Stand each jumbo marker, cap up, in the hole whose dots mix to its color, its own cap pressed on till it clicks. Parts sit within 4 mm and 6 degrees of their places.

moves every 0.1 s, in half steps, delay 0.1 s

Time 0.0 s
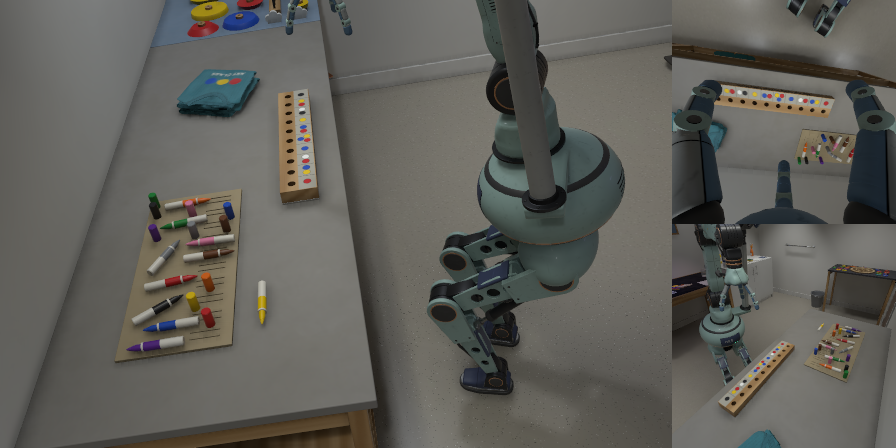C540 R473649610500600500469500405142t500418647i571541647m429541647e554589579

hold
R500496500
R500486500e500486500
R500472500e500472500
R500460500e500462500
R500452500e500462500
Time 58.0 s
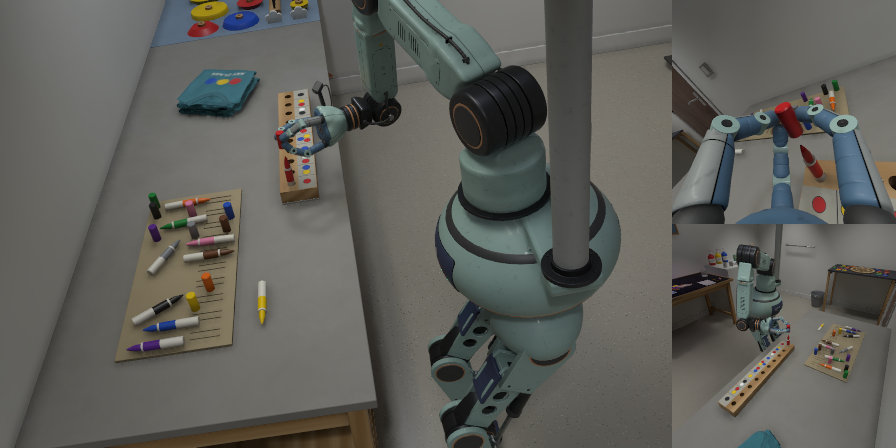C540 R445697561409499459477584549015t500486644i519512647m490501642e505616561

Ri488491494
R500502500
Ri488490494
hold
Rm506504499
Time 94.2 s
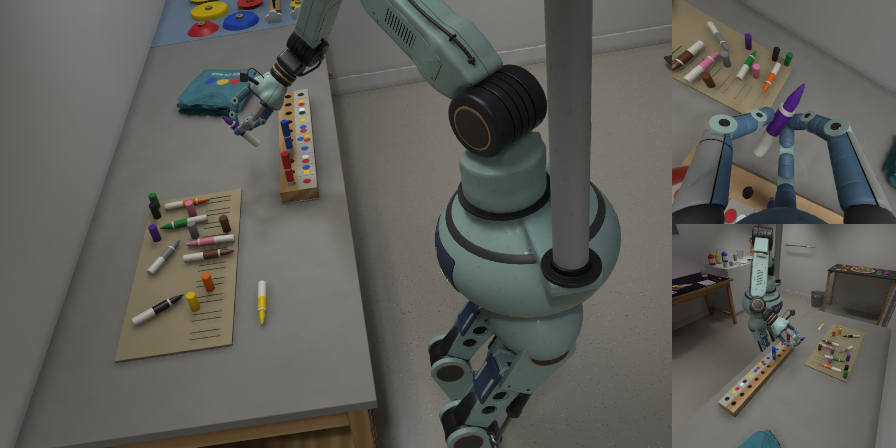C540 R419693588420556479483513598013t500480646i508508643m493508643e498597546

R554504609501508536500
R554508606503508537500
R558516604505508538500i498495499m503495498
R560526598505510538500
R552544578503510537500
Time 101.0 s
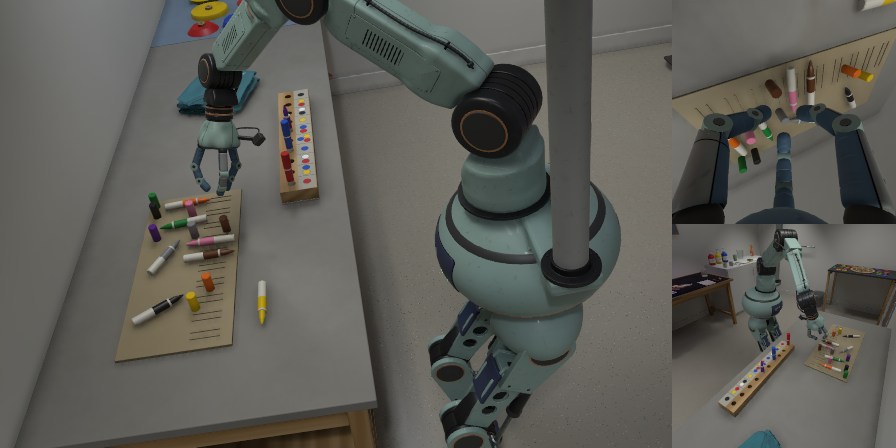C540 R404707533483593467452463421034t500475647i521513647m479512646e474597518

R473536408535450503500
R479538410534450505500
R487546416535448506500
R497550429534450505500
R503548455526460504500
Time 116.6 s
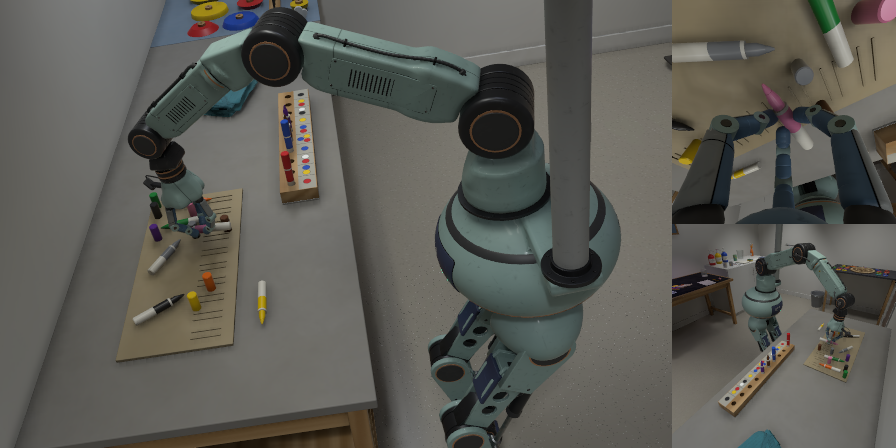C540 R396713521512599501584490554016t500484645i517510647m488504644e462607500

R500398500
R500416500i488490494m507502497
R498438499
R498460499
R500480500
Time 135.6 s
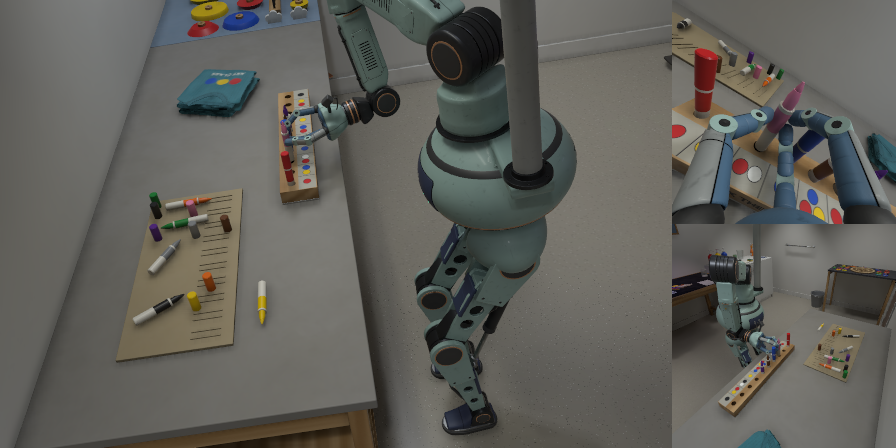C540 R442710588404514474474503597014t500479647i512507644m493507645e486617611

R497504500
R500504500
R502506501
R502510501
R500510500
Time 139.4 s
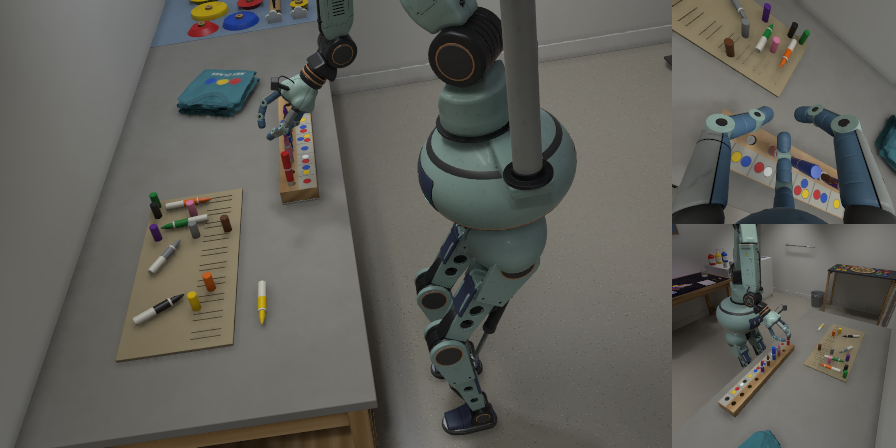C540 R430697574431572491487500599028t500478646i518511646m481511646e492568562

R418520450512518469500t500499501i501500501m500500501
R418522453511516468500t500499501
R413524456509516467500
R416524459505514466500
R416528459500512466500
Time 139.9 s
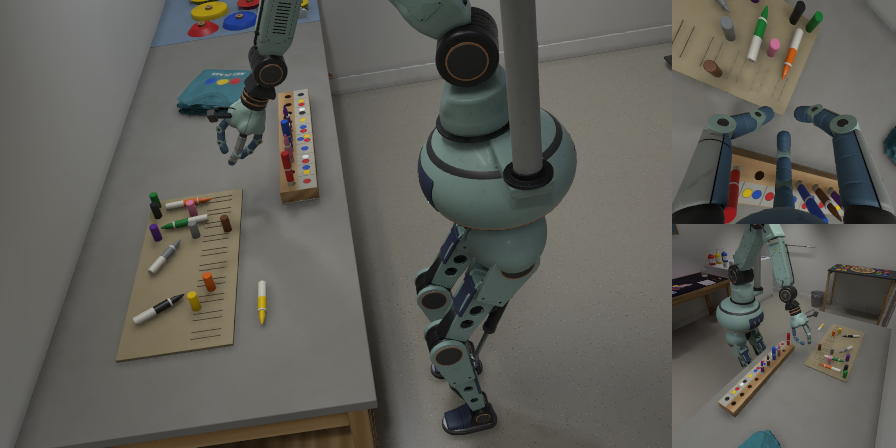C540 R407703562455589507501493600028t500478647i519511647m481511647e480575549

R416530463496512465500
R413532466494510464500
R415536470492508464500
R424542475489508467500
R451540486490506473500
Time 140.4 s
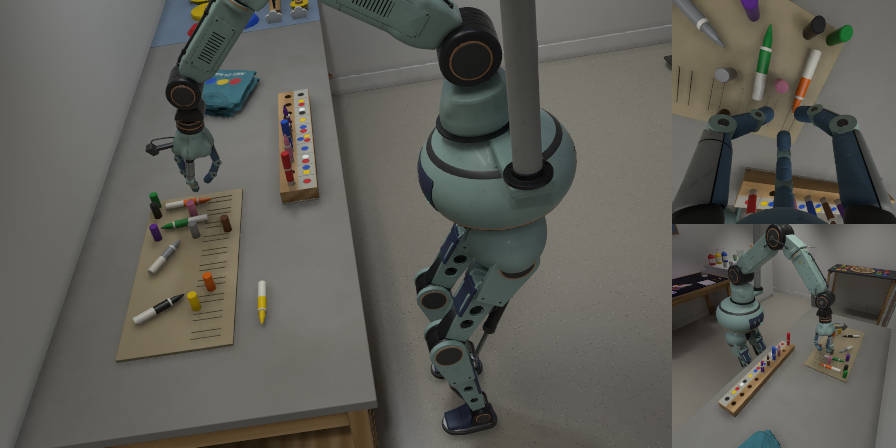C540 R386712552488599504508497600028t500478647i519511647m481511647e461601545

R480532497493504482500
R493518502496502492500
hold
hold
R500498500500500500500
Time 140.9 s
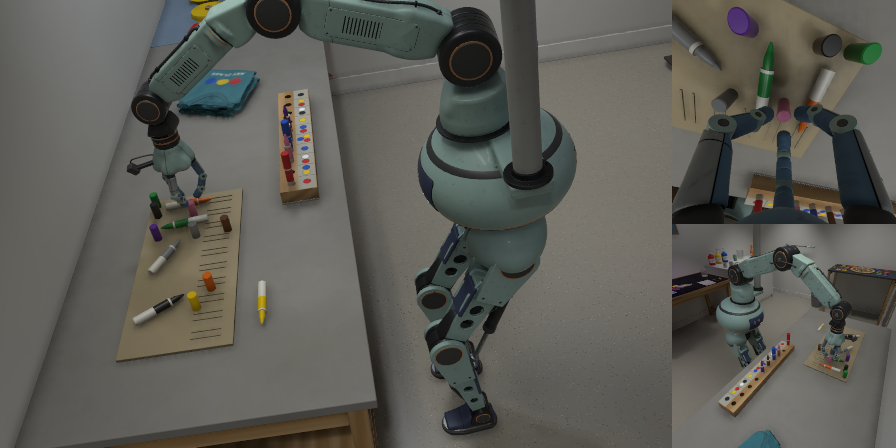C540 R382718551500600500511500599028t500478647i519511647m481511647e456611546

hold
R500500500
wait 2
R502510501
R502520501
R500526500
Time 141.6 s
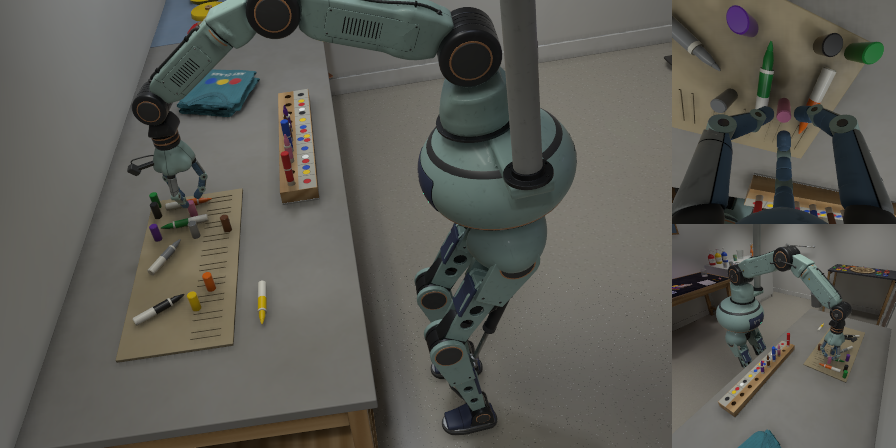C540 R382720551500600500511500599028t500478647i519511647m481511647e456613546

R500524500t500506500i495497500m505497500
R500516500
R500508500t500506500i495497500m506497500
Rt500506499i495497499m506497499
Rt500502499i497499499m502499499
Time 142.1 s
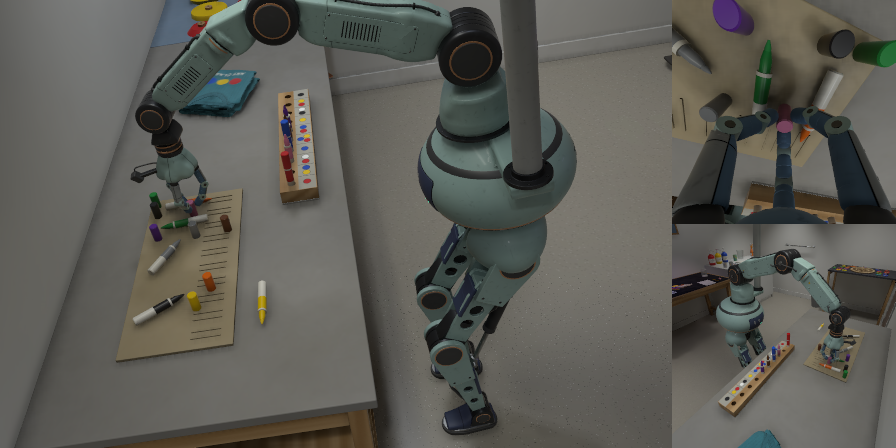C540 R382724551500600500511500599017t500484647i515508647m486508648e455615546

Rt500510495i487493493m513492493
Rt500519489i476486483m524486483
Rt500526484i468482475m532481474
hold
R500498500t500524485
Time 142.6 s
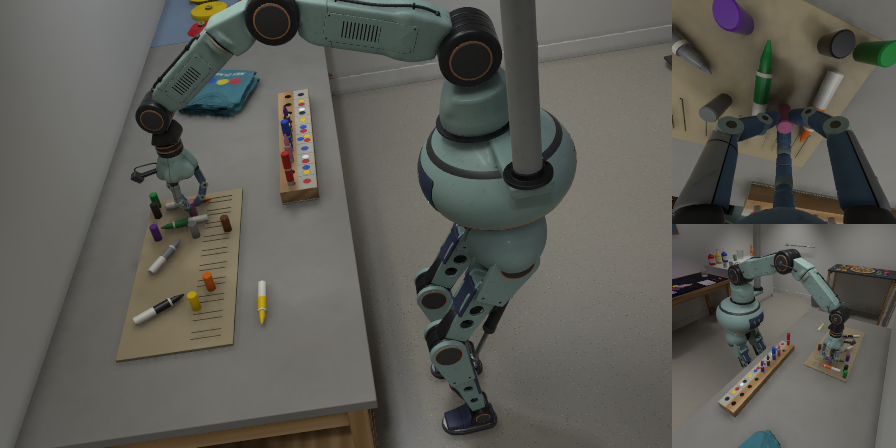C540 R382724551500600500511500599012t500487646i513507646m487507646e455615546

R502484501
R505464504
R519444511
R540430524
R566426538497498500500
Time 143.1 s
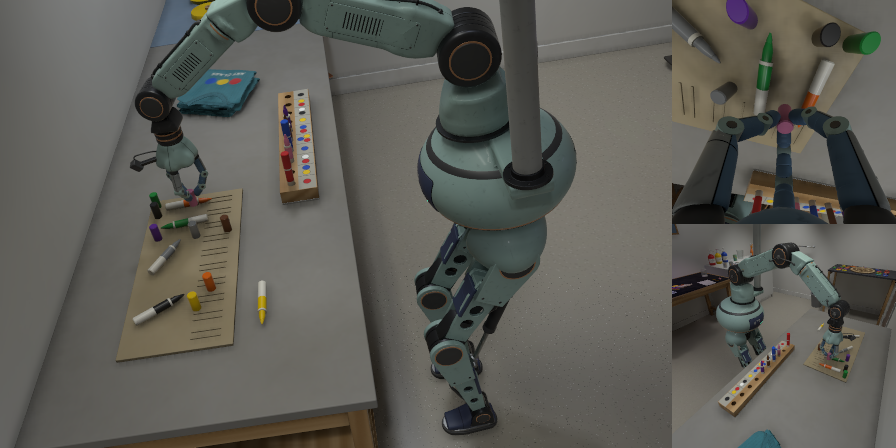C540 R386713554500600500511500599012t500487646i513507646m487507646e459604548

R585430552
R598440559
R603446563
R607452563
R609458565502498497500
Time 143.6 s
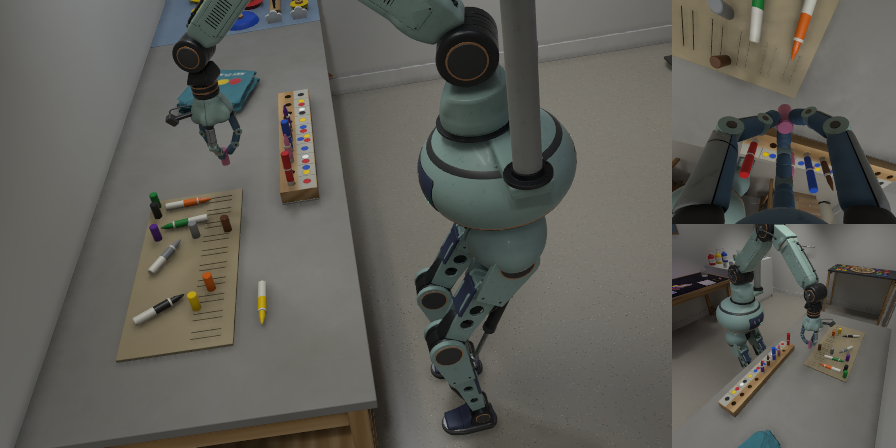C540 R412697569499600499510502599012t500487646i513507646m487507646e478579554

R608464566
R608468566
R598482559
R577498547501500498500
R546516529
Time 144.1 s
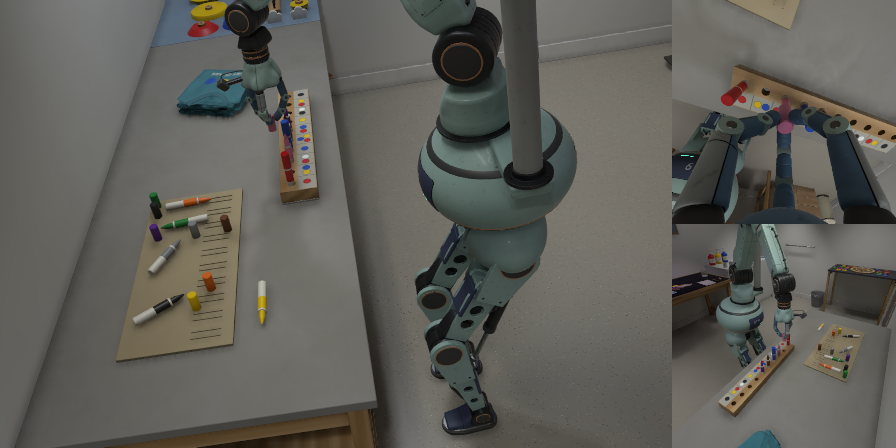C540 R439691584499600499509501600012t500487646i513507646m487507646e494566559

R517526510
R503522502
Ri468484476m531483475
hold
hold
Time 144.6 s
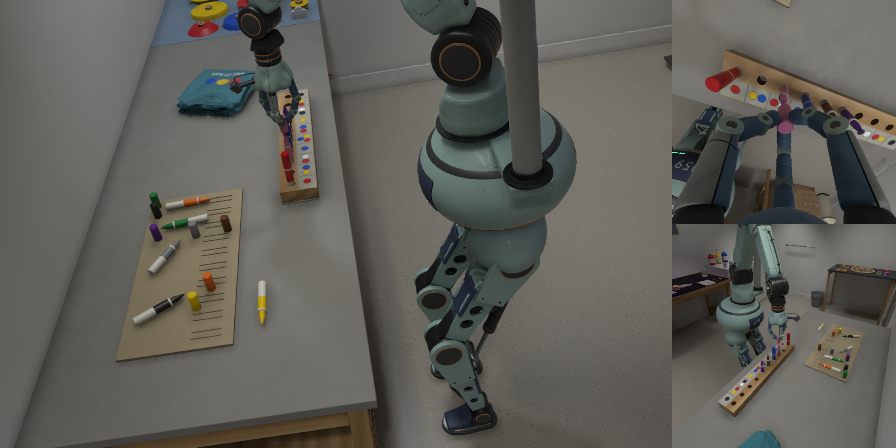C540 R441694586500600500509500600012t500487645i513507646m487508646e493567560

hold
R498512499501500498500
R498524496501500496500
R498530496
R498526499501500498500
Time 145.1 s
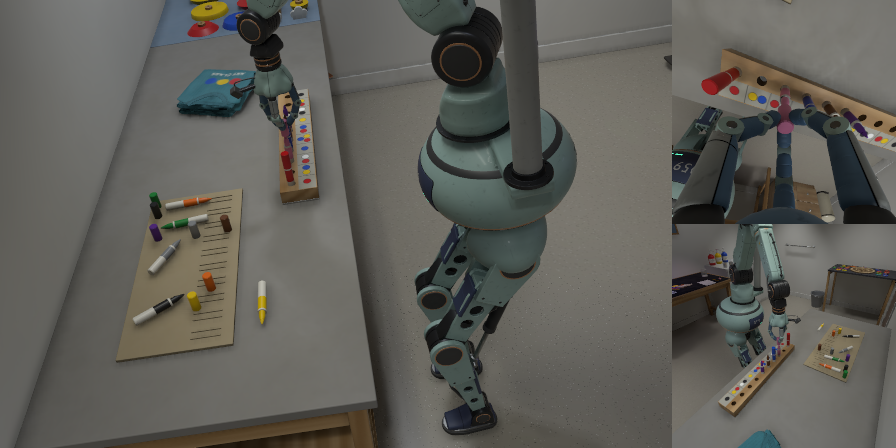C540 R441699585502600500509500600012t500487645i513507646m487508646e490569561

R502524501
R502520501
R500518500
R500516500
R500512500
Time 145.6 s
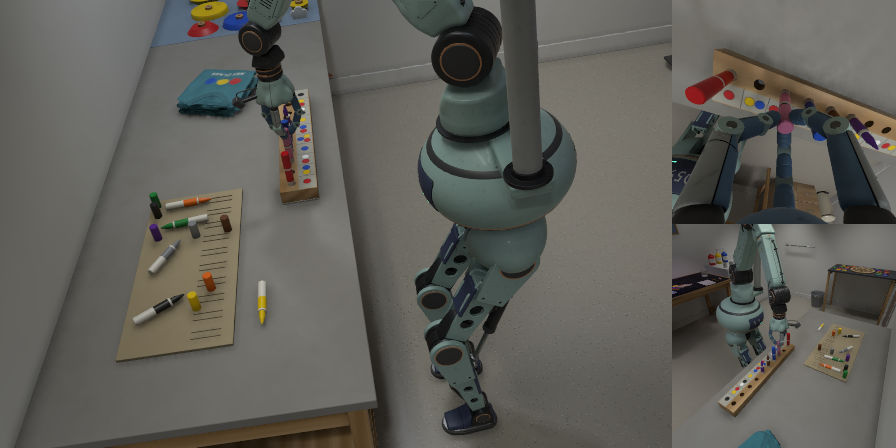C540 R441704585502600501509499600012t500487645i513507646m487508646e487572562

R500510500
R500512500
R500514500
Rt500522486i468484476
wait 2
R500506500t500512494i482491490m517490490
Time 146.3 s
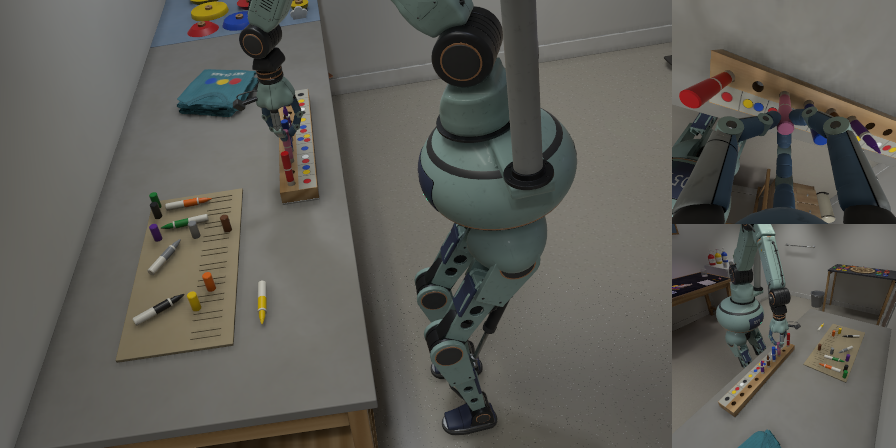C540 R441705585502600501509499600012t500488645i513508646m487508646e486573562

R500500500t500500501i499500500m501500500
R500500500t500498500i502501500m499501500
Rt500496500i503502500m497502500
R500500500t500492500i506503500m494503500
R501494498t500490500i507504500m493504500
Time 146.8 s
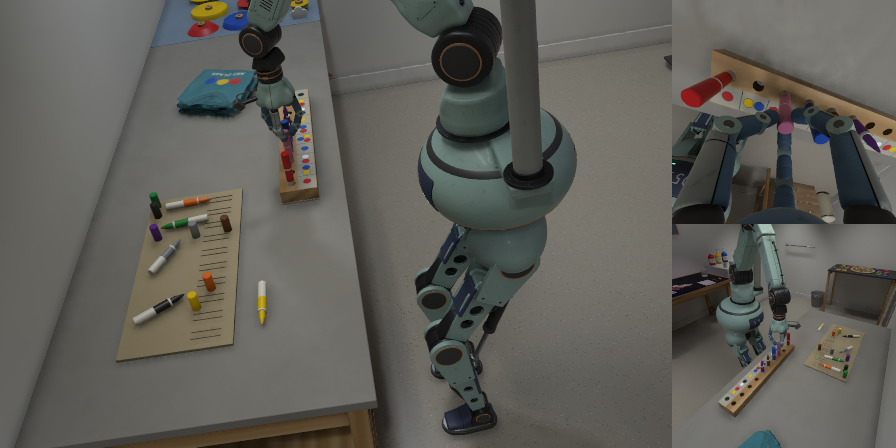C540 R441705585502600501509499600021t500482646i517510646m484510646e486573562

R503476492t500494500i505503500m495503500
R498464479500498500500t500497500i502501500m498501500
R467478451500494500500
R428502425501490498500t500500501
R402520416502488497500
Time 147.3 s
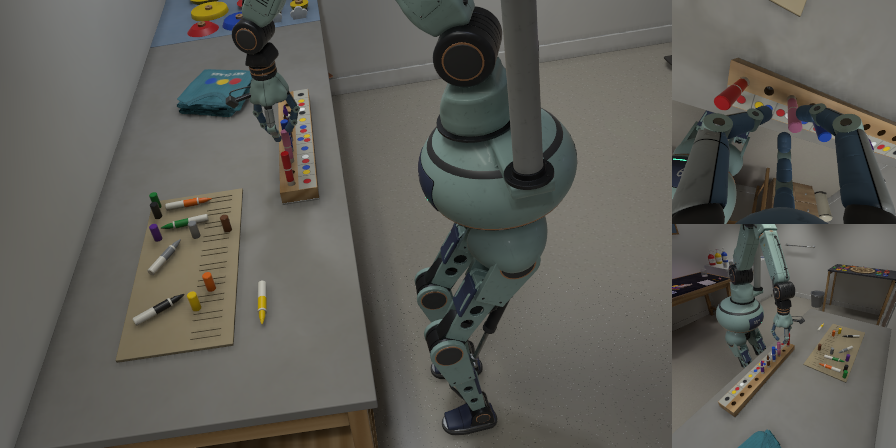C540 R434700576503600501505498600032t500476646i521512646m479512646e486572557

R396528422504488498500
R399530429503488500500
R395532431503486500500
R394534435506488499500
R391536435506488499500
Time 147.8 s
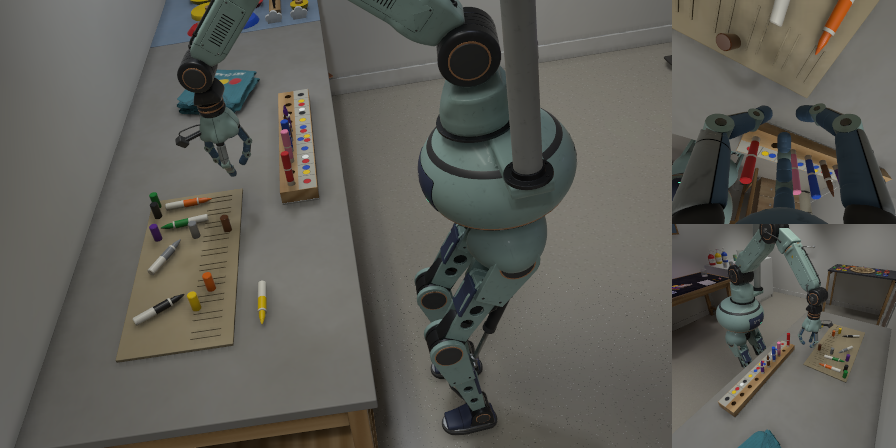C540 R405708556505600506493494600032t500476647i521512646m479512646e468589547

R389538439506488502500
R393540447506488502500
R403544454506488502500
R422544468506490502500
R452542485506492502500
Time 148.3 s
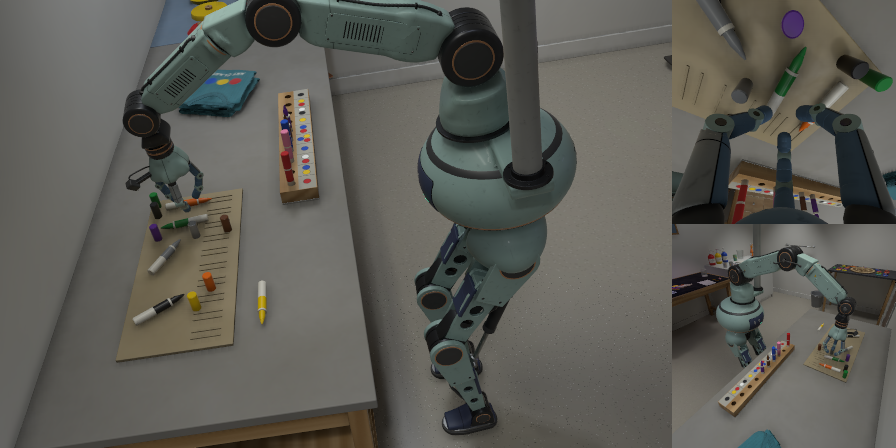C540 R379718543505599512483489598032t500476647i521512646m479512646e454619538

R479536495504494501500
R494520501
hold
hold
hold
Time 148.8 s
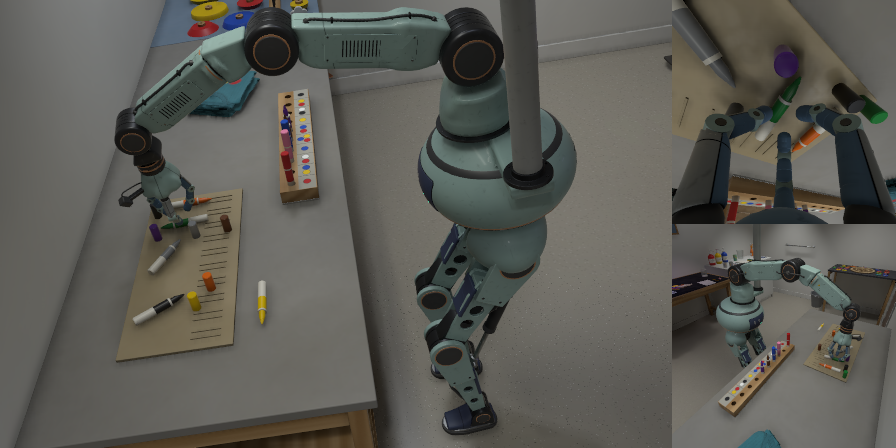C540 R376723543504599515480487597032t500476647i521512646m479512646e452626537

R500500500
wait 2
R500502500
R500508500
R500512500503502500500
R502512501
R502512501500502500500
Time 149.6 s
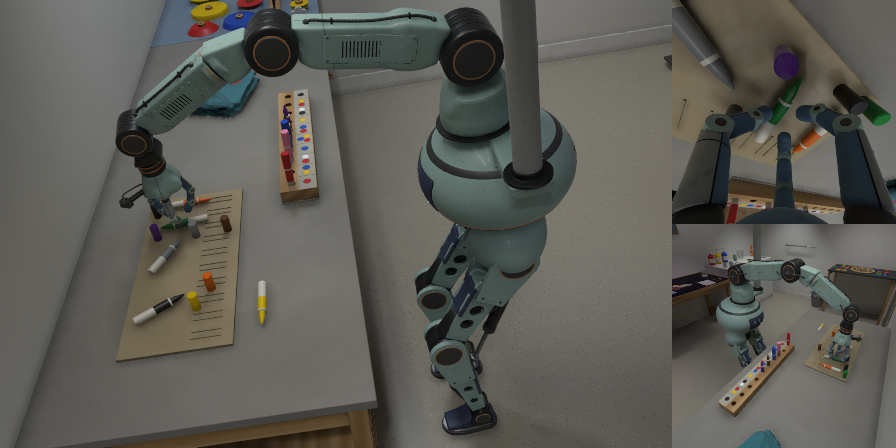C540 R376725543505599516481486597032t500476647i521512646m479512646e452627537

R502512501500502500500
R500512500
R500510500
R500512500
R500512500
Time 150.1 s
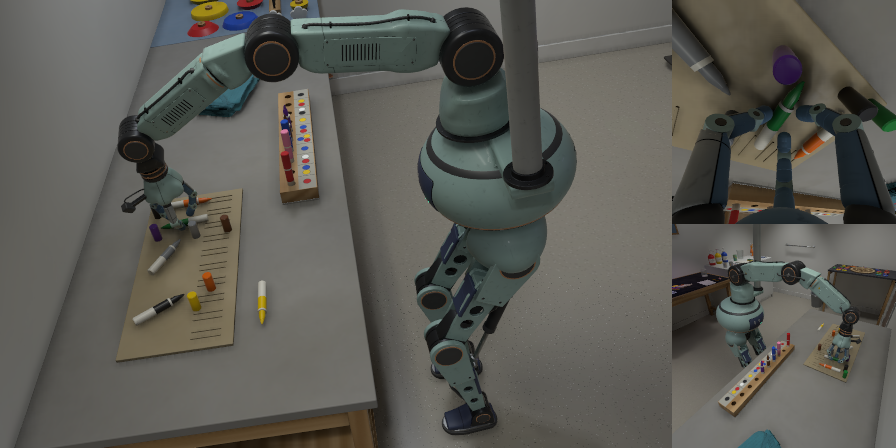C540 R376728543505599516482486597032t500476647i521512646m479512646e452629537

R500510500t500505500i496498500m504497500
R500500500
Rt500504500m504497500
Rt500499500i496498500m504497500
Ri496497500m501500500
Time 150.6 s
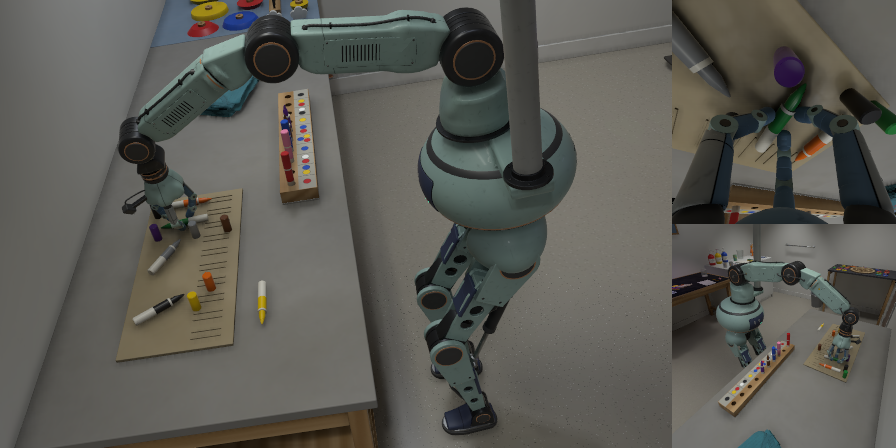C540 R376728543505599515482486597025t500480647i518511647m482510647e452629537

Ri496497500
Ri496497500
Ri495497500m499500500
R500502500i495496500
R500504500i494496499
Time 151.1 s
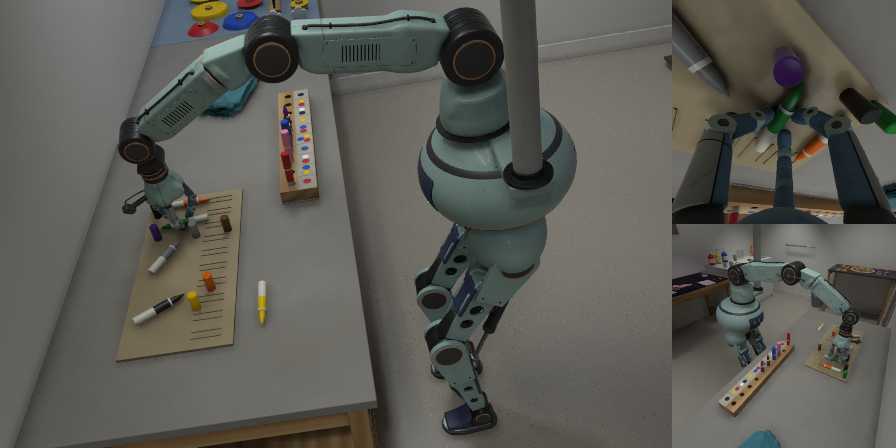C540 R376728543505599516482486597022t500478647i514509648m483510647e452629537

Rt500504499i496496497m505497498
Rt500508497i493494494m509494495
Rt500510496i490491493m513492494
Ri490492494m510494495
hold
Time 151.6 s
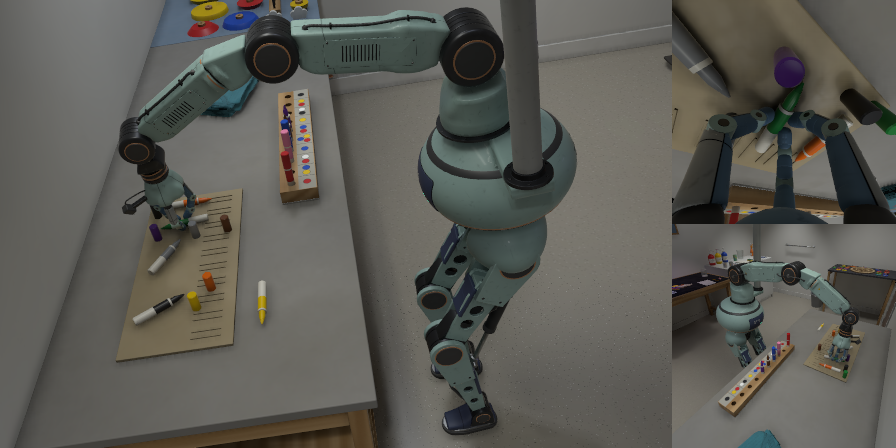C540 R376729543505599515482486597013t500479646i508507645m490508644e452630537

Rm504495497
hold
hold
R502484501500500503500
R505466504501500506500
R517448510498498516500
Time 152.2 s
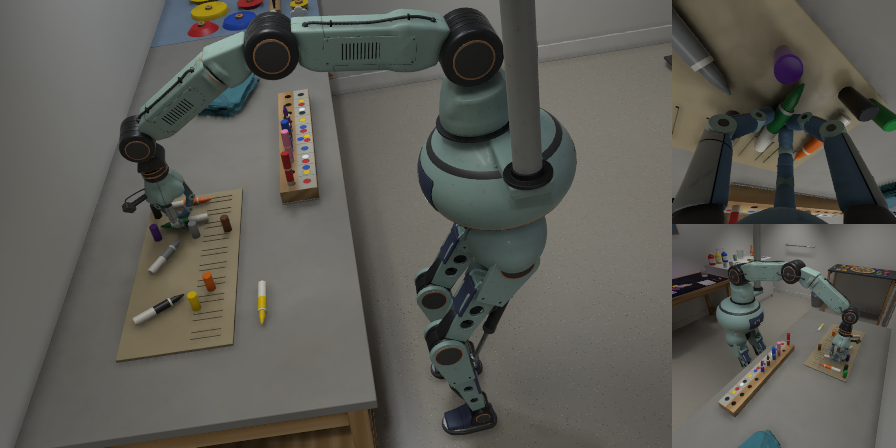C540 R377725543503599516482485597011t500479646i506507644m492507643e453624537

R533440516497496528500
R551436525496494536500
R568440532492494541500
R581444539490492545500
R595446547488490551500
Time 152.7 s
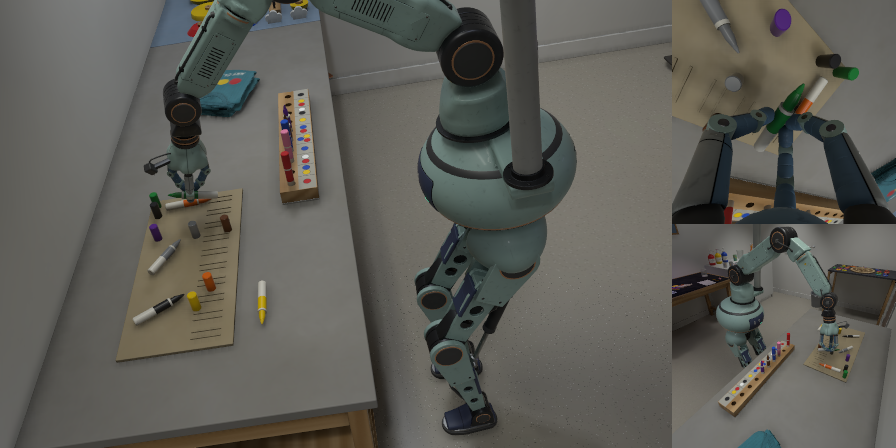C540 R390709550468594510482484597011t500479646i506507644m492507643e470587543

R607450551484488553500
R614456554479486552500
R616462555475484551500
R613470555471484550500
R615478556469484549500
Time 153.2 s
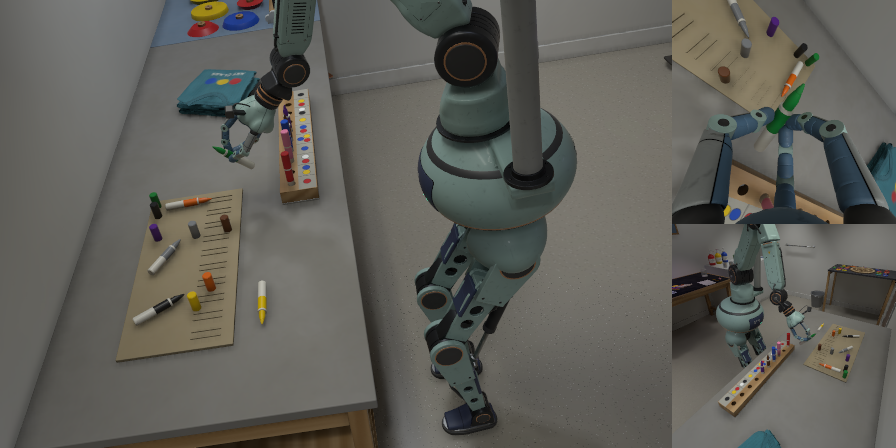C540 R418696564427567488476492597011t500479646i506507644m492507643e487571560

R616494558468484551500
R612512557468486554500
R578544542472496552500
R546570526477508548500
R522572511483510540500
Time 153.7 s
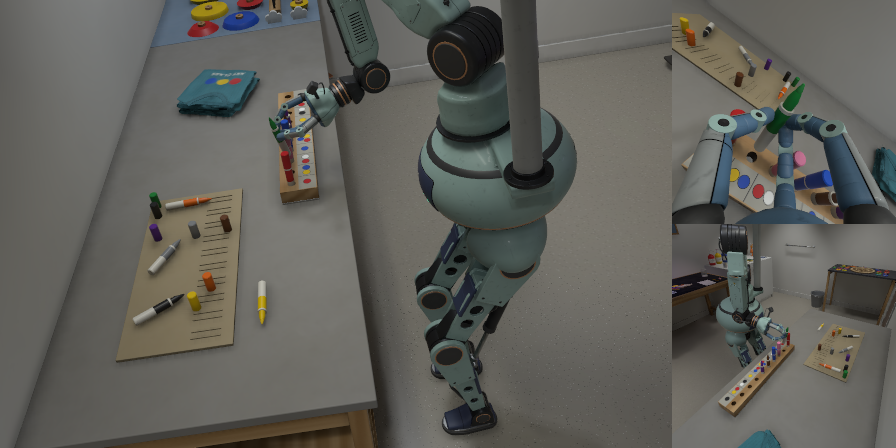C540 R442701576407522471471503596011t500479646i506507644m492507643e483603601

R509552501490508527500
R504528498494504515500
R501512498498502506500
R500504500
hold
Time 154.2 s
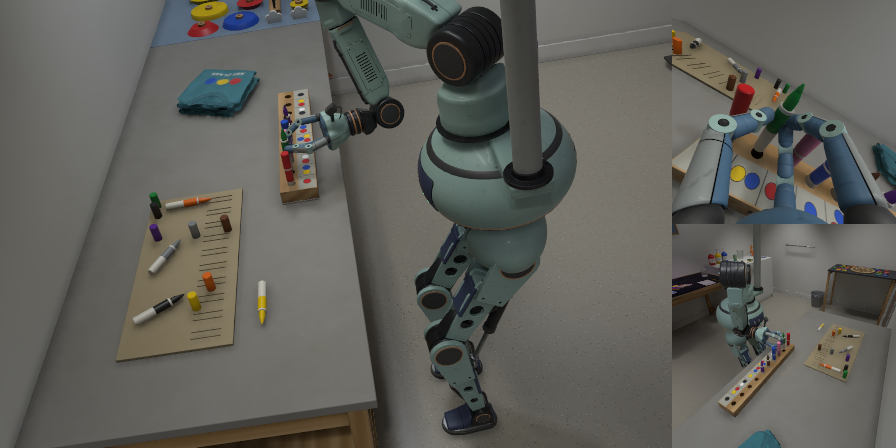C540 R443708576404507474474503597011t500479646i506507644m492507643e479621607

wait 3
R500502500501500498500
R502506501505500496500
R503510500506500495500
R501510498505500496500
R498508499
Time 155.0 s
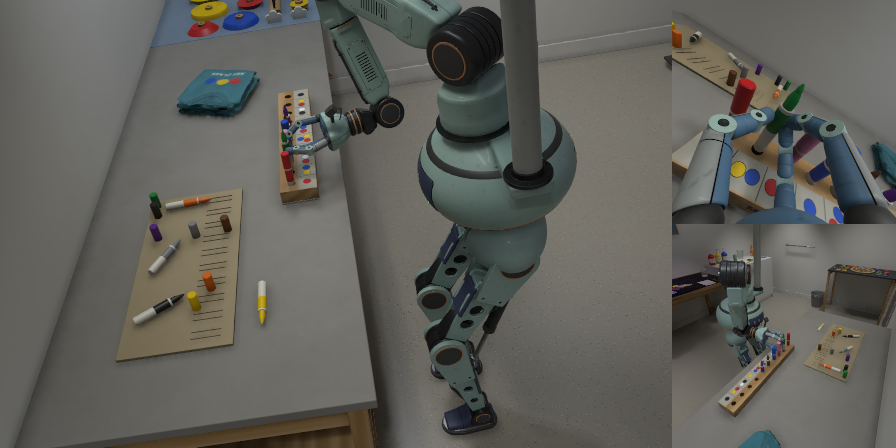C540 R443709576404511474474501597011t500479646i506507644m492507643e479621607

R497506500501500498500
R497504500
R497504500
R500506500
R500508500
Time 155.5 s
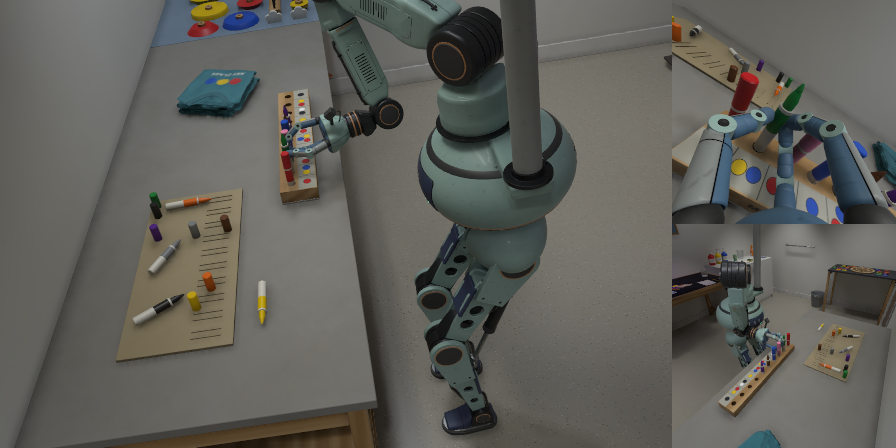C540 R443711576404512475474500597011t500479646i506507644m492507643e478622606

R500510500
R500510500
R502510501
R502512501
R500512500502500494500
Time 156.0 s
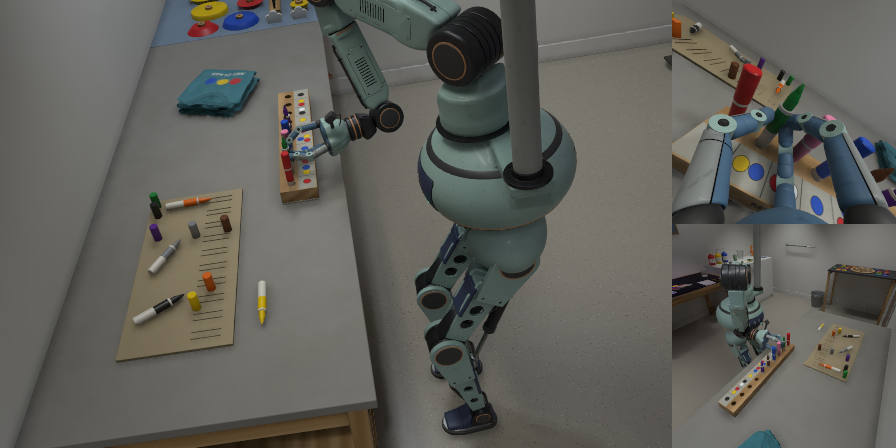C540 R443713576404512475474500597011t500479646i506507644m492507643e478625607

R500510500502500487500
R500508500504500481500
R500510500505500479500
R498510499507500480500
R498508499506500482500
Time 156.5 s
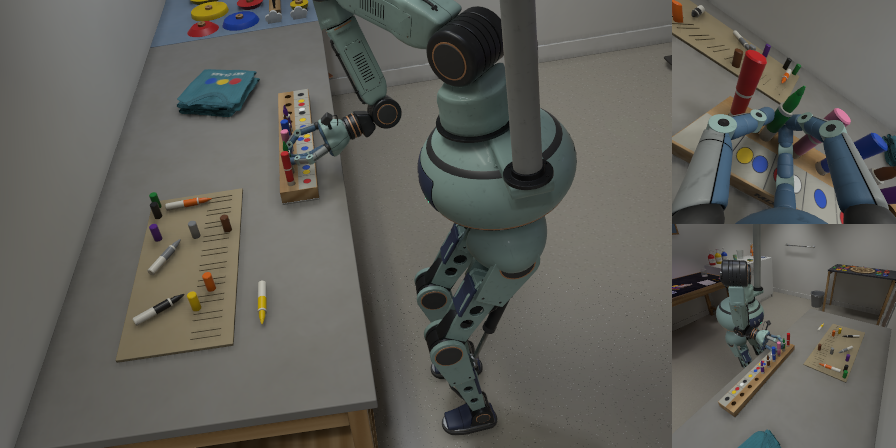C540 R443717576407525475475501597011t500479646i505507644m492507643e478617604

R500504500
R502502501501500496500
hold
R500500500
Rt500507497i497495497m502497498
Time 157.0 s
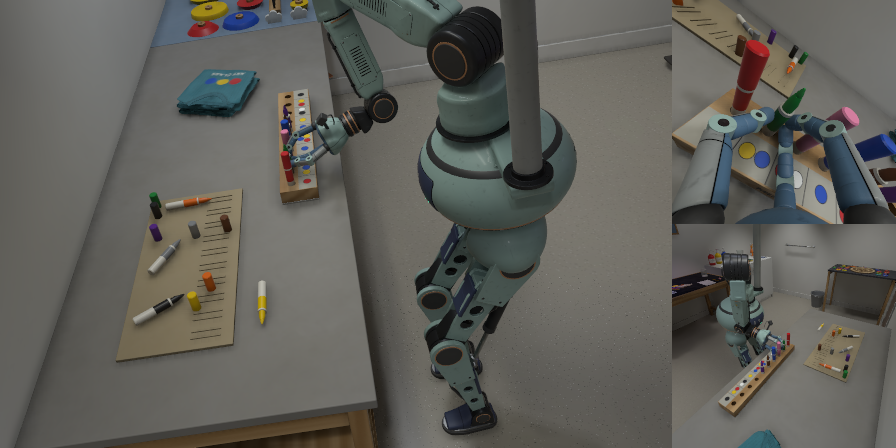C540 R443718576408532476475500597011t500479646i505507644m492507643e478614603

Rt500502499i499499499m501499499
R500498500t500499500i501501500m499501500
Rt500497500i503501500m497502500
R500498500t500495500i506503500m494503501
R500496500t500493500i515505501m490504502
